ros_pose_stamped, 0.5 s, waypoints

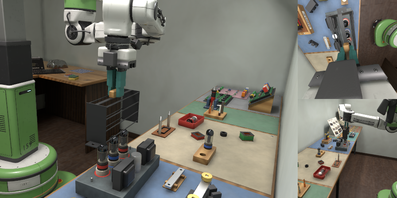R 689 -433 277, 0 0 -100, -99 15 0, 15. Base. Camera 939 -1058 452, -23 93 -27, 96 25 7
pose: {position: {x: 0.6888, y: -0.4329, z: 0.2770}, orientation: {x: -0.653, y: 0.757, z: 0.003, w: 0.000}}
gripper: {position: 0.0155}
base: {forward: 0.0000, left: 0.0000, turn_left: 0.000}

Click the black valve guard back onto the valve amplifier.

pose: {position: {x: 0.6874, y: -0.4355, z: 0.2250}, orientation: {x: -0.643, y: 0.766, z: 0.003, w: -0.003}}
gripper: {position: 0.0000}
base: {forward: 0.0000, left: 0.0001, turn_left: 0.000}
